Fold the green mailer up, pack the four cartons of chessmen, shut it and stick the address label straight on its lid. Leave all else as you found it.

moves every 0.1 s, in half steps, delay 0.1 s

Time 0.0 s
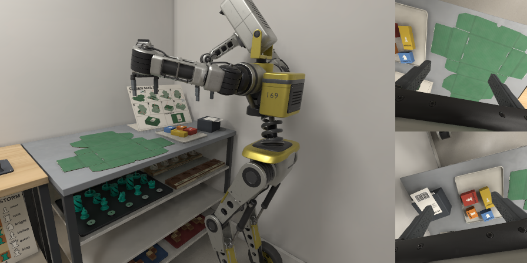C517 R511551570500600500432500427110e573460580 L438540524500600500432500427110e453501456

hold
B500500502
B500500506
B501500513
B501500519
B502500526
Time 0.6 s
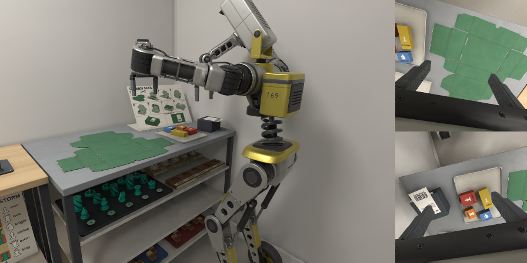C517 R510551569500600500433500426110e571460580 L437540522500600500433500426110e454501453

L499500498 B502500532
R499500498 B502500538
L499500498 B503500544
B503500550
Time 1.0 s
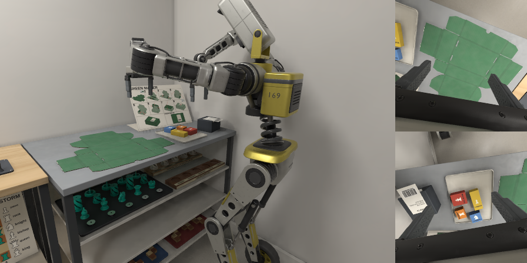C517 R502551563500600500440500420110e562460580 L434540510500600500440500420110e457501443

B503500555
B504500559
B504500563
R498500501 B504501568
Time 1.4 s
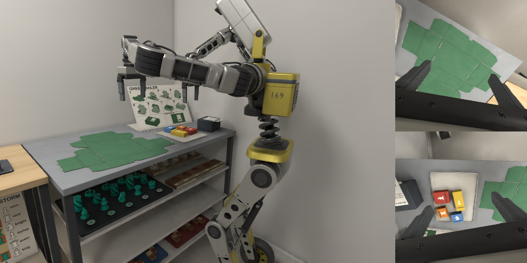C517 R490551552500600500454500411110e547460578 L432540488500600500454500411110e465501426

L501500497 B504501572
B505500576
R499500498 B505500578
B505500581
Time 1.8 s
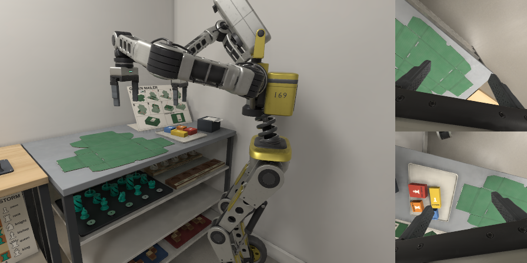C517 R479551536500600500471500404110e527460571 L434540462500600500471500404110e480501405

B505501583
B505501584
B505500585
L500500500 B505500586
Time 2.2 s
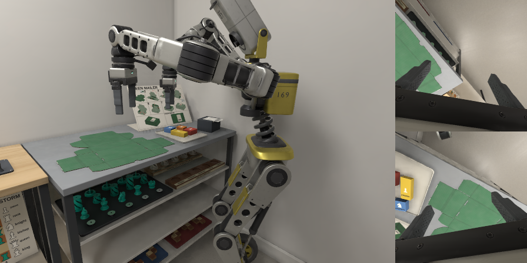C517 R468551510500600500498500400110e507460558 L445540426500600500498500400110e502501386

B505500586
B506501585
B506500584
B505500583
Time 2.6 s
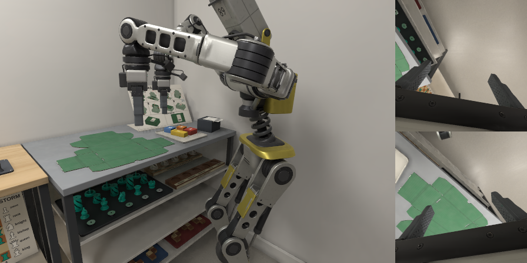C517 R464551484500600500524500403110e490460540 L464540397500600500524500403110e529501372

B504500581
B505501578
B505501575
B505500572
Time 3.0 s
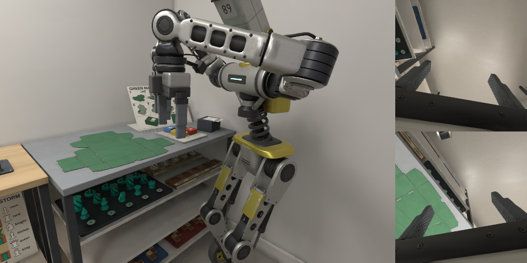C517 R468551459500600500547500412110e479460520 L488540375500600500547500412110e558501367

B504500568
B504500564
L498500501 B503500560
B503500555
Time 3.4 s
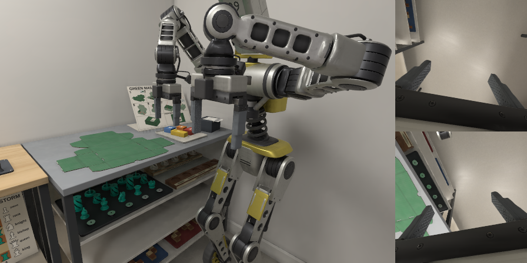C517 R474551441500600500562500422110e473460501 L509540362500600500562500422110e582501367

R499500503 B503500549
B503500544
B503500538
B502500532
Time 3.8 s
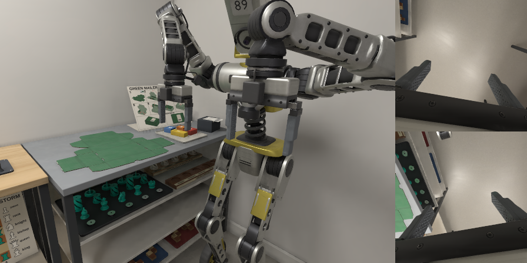C517 R483551426500600500575500434110e471460487 L531540354500600500575500434110e599501371

L498500501 B501500526
B501500520
B501500513
R498500501 B501500507
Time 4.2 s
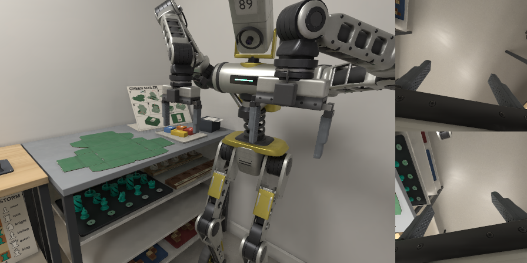C517 R488551419500600500580500440110e471460479 L542540351500600500580500440110e608501374

L498500501 B503500502
B510500500
B521500500
B532500500
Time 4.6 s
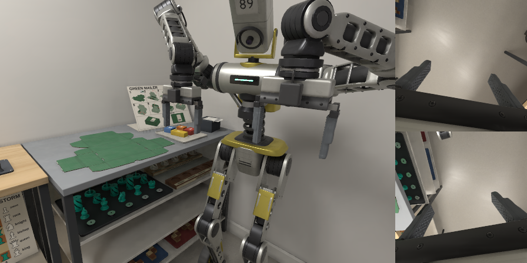C517 R488551417500600500581500441110e470460477 L542540350500600500581500441110e608501373

B541500500
B549500500
B556501501
B562501501
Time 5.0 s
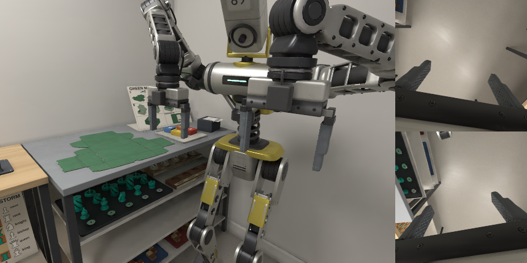C517 R478551403500600500581500441110e461460463 L532540337500600500581500441110e599501360

B565500501
B567499501
B568500500
B567500500
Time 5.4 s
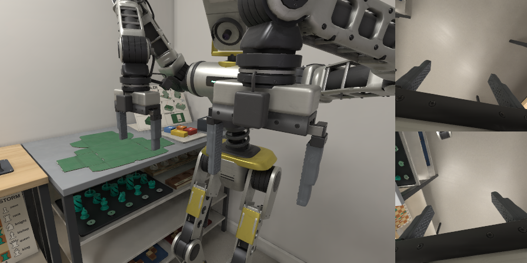C517 R462551381500600500581500441110e444460441 L516540314500600500581500441110e583501337

B564500501
B560500501
B554500500
B546500500
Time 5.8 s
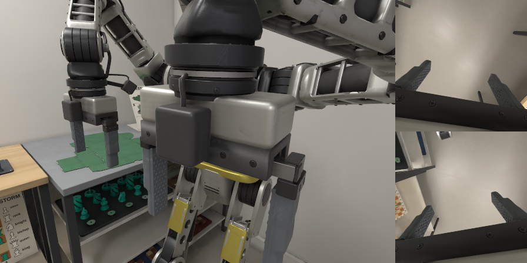C517 R445551358500600500581500441110e428460418 L500540291500600500581500442110e566501315

B537500501
B528500501
B518500500
B508500499
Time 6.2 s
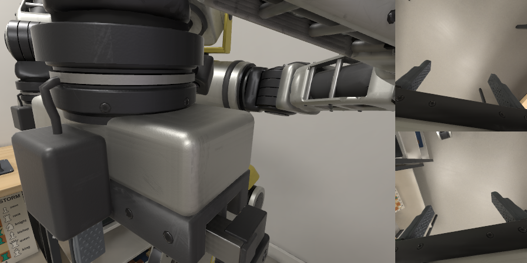C517 R435551344500600500581500442110e418460404 L490540277500600500581500442110e557501301

B502500497
B499500492
B500500485
B500500479
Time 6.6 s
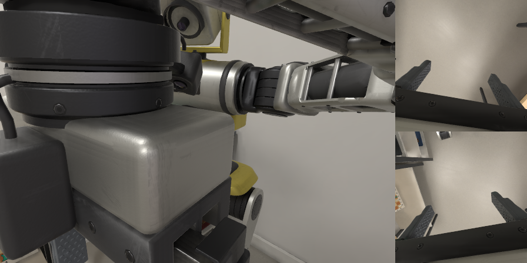C517 R434551343500600500580500441110e417460403 L488540276500600500581500441110e554501299

R498500501 B501500473
B500500466
L498500501 B500500460
B500500454
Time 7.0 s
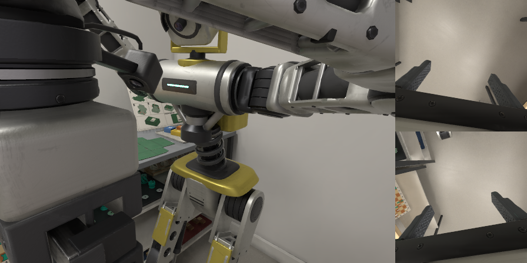C517 R428551349500600500576500434110e416460410 L477540278500600500576500435110e545501295

B501500449
B500500444
B500500439
R501500502 B500500435
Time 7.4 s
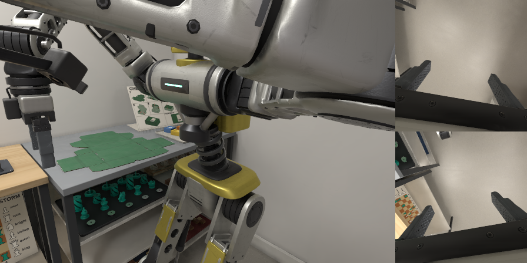C517 R419551361500600500565500424110e417460424 L456540284500600500565500424110e526501291

L498500501 B500500431
B500500427
B500500423
B500500421
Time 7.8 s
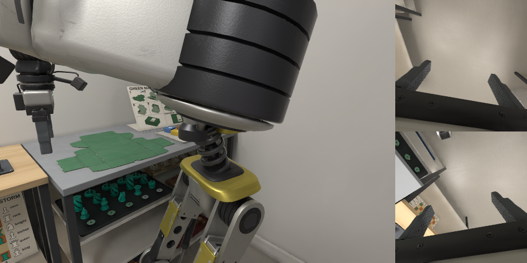C517 R411551378500600500550500414110e420460442 L434540294500600500550500414110e500501289

B500500419
B500500417
R499500503 B500500415
B500500414
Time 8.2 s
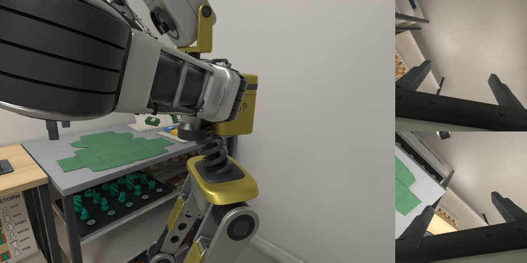C517 R405551404500600500525500403110e430460462 L404540318500600500525500403110e470501294

R500500500 B500500414
B500500414
B500500415
B500500416
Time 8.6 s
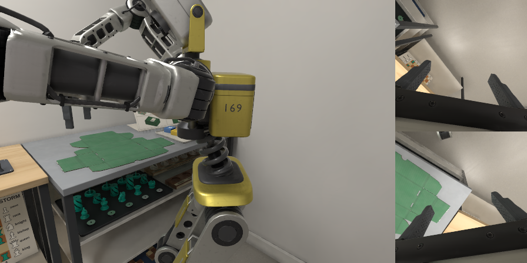C517 R406551431500600500500500400110e444460480 L383540347500600500500500400110e441501307

B500500418
B500500420
B500500422
B500500425
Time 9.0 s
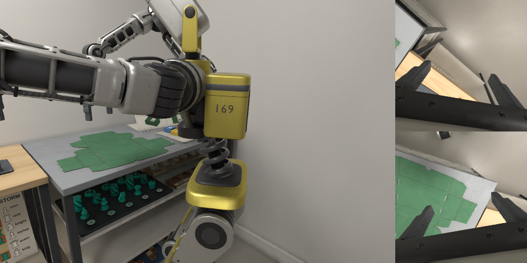C517 R413551455500600500475500403110e463460493 L370540379500600500475500403110e416501326

B500500428
B500500432
B500500437
B500500442
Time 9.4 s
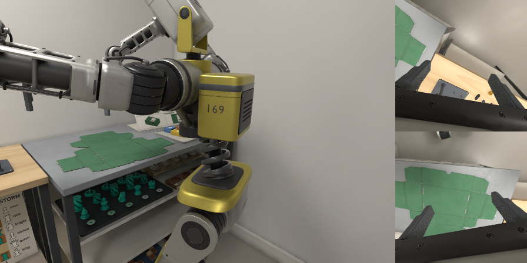C517 R424551474500600500455500411110e481460500 L366540410500600500455500411110e399501348

B500500447
B500500452
B500500457
R499500498 L499500498 B500500463
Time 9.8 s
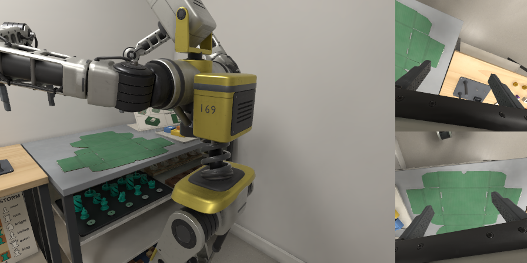C517 R434551485500600500442500419110e495460503 L367540430500600500442500418110e390501366

B500500469
B500500475
B500500481
L499500498 B500500488
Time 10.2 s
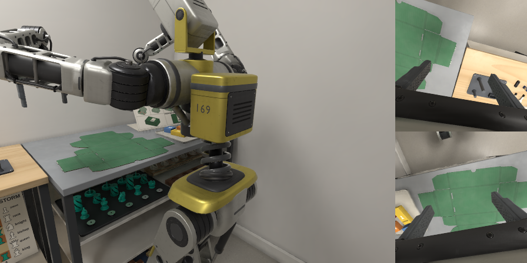C517 R442551493500600500433500426110e504460503 L370540445500600500433500426110e386501377

hold
R497500499
hold
R500500500
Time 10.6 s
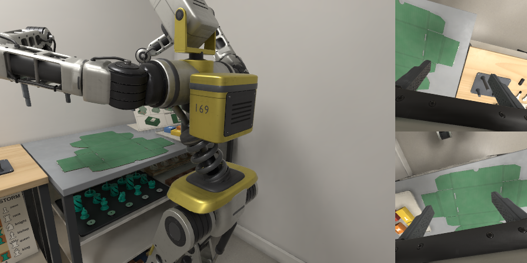C517 R444551494500600500432500427110e505460503 L370540448500600500432500427110e385501379

hold
hold
hold
R503506518500540506460e517512525 L505510507506462500460
R506512536500580511460e533524549 L512520513511424500460
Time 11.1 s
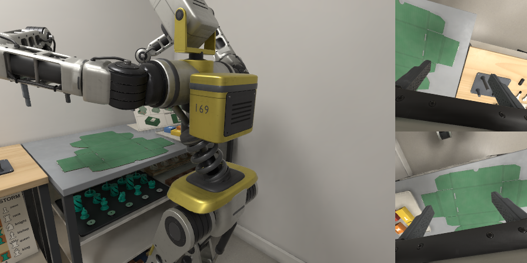C517 R443551494499600500429500429110e505460503 L370540448500600501434500425110e385501379

R510514546499596513460e539532558 L515524515513410501460
R508512546500596515460e540534555 L513524516513410501460
R507514545500596515460e537538554 L512524514513408501460
R510514546499596513469e534544551 L511524515513408501469
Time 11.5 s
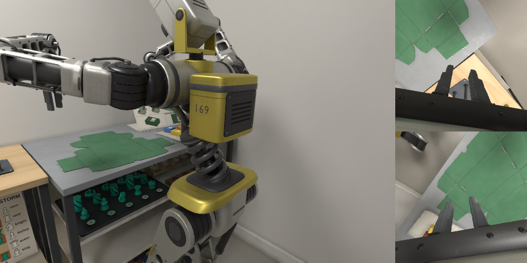C517 R445554504490599504401490491019e513466515 L373546451496600509494509401019e385503376

R511514547499596513500e533550549 L511524515514408498500
R509516548500598515500e529554544 L510526513514408498500
R499524555497596519500e522554538 L503530523516410498500
R487536564493594525500e515550531 L495540535521412494500
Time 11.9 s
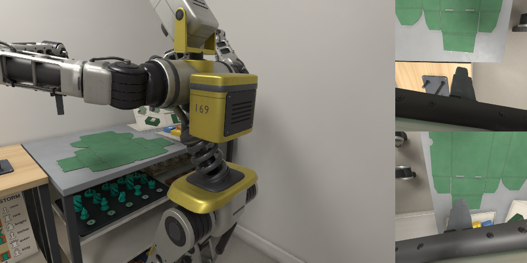C517 R447558514485598512421480558000e520477525 L375551455488598514557518420000e385504375

R477548570488592529500e513558531 L480556551526412489500
R470556575488592533500e507558527 L468568565531414487500
R467558578488592535500e504564524 L462574572535416486500
R470558579488590535500e499562520 L462574572536416487500
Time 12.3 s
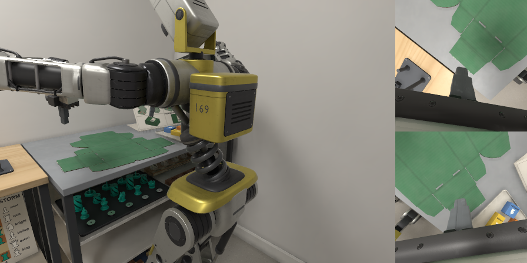C517 R442568530474595519481476595000e523489532 L370564466484596525594523475000e384509380

R470558579488590533500e490552513 L460572571536416487500
R471558581488590533500e477548507 L460572571536416487500
R470558579488590535500e474548504 L459572569535414486500
R474552573490584532500e470548501 L462568565533420486500
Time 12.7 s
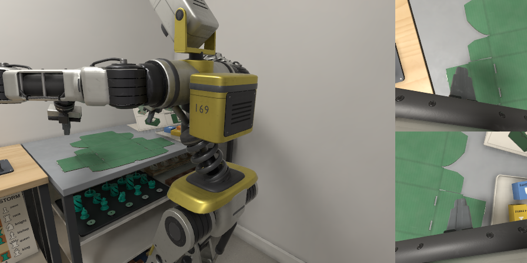C517 R436581547467590530549489586000e520501535 L362579481474590535591511540000e384518390

R482532546494554522500e476532499 L476542542521450494500
Re493506499 L491514515508482499500
hold
R499498498500500500500
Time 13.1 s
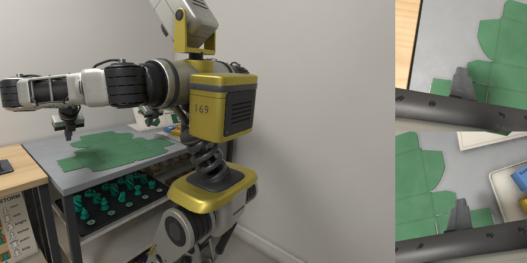C517 R433587555467587538575500566000e516508535 L358587489467587537575500566000e386525398

hold
hold
R498536501 L503536503
R496572502 L505570507500498500500
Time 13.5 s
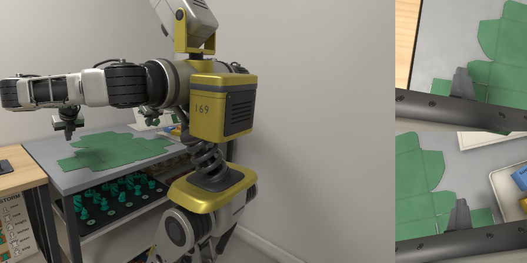C517 R433587555467587538575500566000e516507535 L358587489467586538575500566000e386525398

R497582503 L507582508
R498566501500498500500 L507568506
R501550497 L506552500
R503538497 L504538498
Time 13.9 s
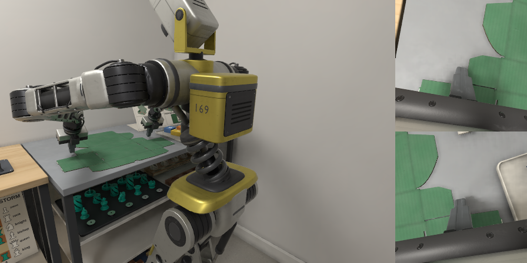C517 R432603555467587537575500567000e512516534 L359603490467587537574500567000e388532402

R501520497 L502520499
hold
hold
R500510496 L506510498
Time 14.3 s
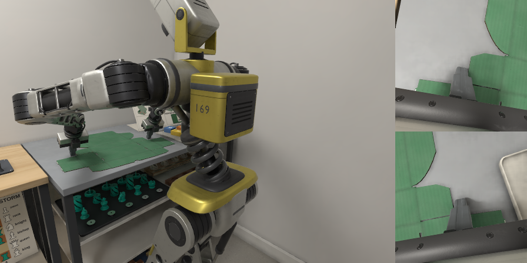C517 R432605555466586538575500567000e511519534 L360605490466586538574500567000e389534402

R500506494 L509508496
R503506486 L515506494
R506506478 L522506491
R514506471497498499500e505494502 L528506480
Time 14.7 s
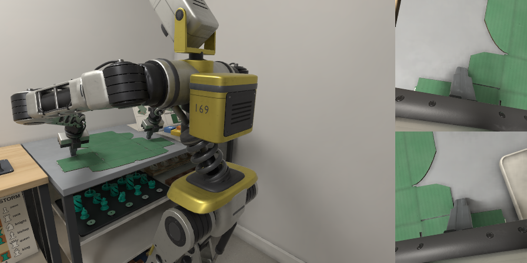C517 R432605555467586538575499567000e511519534 L360605490466586538574500567000e389534401

R521506466e512490504 L532506467498498496500
R528506458500496500500e518494506 L539508454497496497500
R534506456499496498500 L544508445497496499500
R539508452497496497500 L547508442497496497500
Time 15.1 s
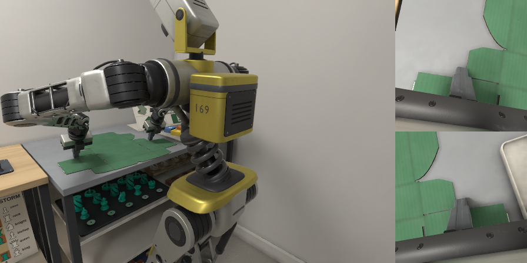C517 R437605547465586538573500568000e514517535 L368605483465586538573500568000e387534395

R539508452497496497500 L547508440497496497500
R538510450497494499500 L549510439497496497500e497496456
R538510450497494497500e526510505 L550512436497496497500
R540510449e528520504 L548512437497494497500
